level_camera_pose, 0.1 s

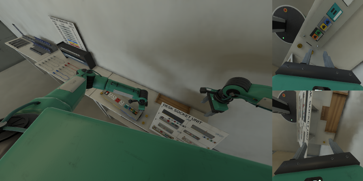R 417 514 225, 0 100 0, 20 0 98, 79. L 45 748 325, 0 100 -1, 10 1 100, 40. Base. Head 14 55. Camera 855, 0 82 57, 100 0 0
R604629306500600500520500598079 L511687331500600499510501600040 B500500500 E500500

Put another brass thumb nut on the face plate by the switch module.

R604628306 L521691327500600500477500597040
